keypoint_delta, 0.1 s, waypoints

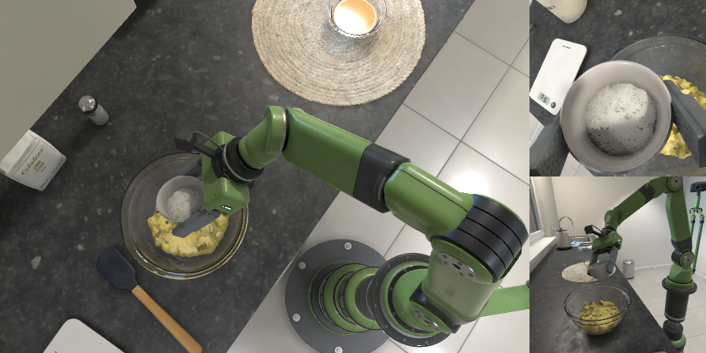R -136 766 137, -67 68 -30, -10 32 94, 80. Camera 966, 0 97 23, 100 0 0

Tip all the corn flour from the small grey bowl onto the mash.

R482532461485492516519511481
